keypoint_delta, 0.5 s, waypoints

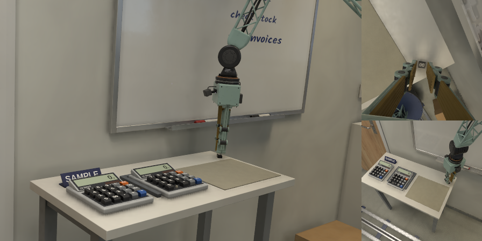R 184 401 1670, 0 100 -1, -10 0 99, 28. Base. Camera 1248, 1 19 98, 100 -8 0

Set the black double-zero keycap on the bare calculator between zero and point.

R498513499502500501502499501 B500500500
